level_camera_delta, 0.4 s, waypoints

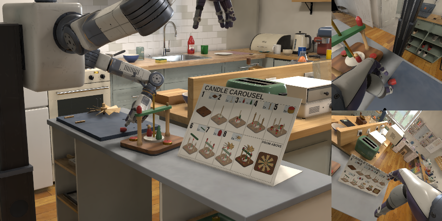R 136 57 1395, 0 100 0, 80 0 60, 96, tips 15 -12 123, 21 106 124, 4 106 125, -13 107 122, -28 104 102. L -170 497 1908, -59 80 11, -5 -17 98, 19, tips 15 -23 124, 15 -71 126, 7 -43 74, -10 -40 66, -21 -39 59. Base. Camera 563, 0 23 97, 100 0 0

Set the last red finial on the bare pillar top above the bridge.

R500500500 L499507500500500500501t500501501i500500500m500500500l501500500 B500500500
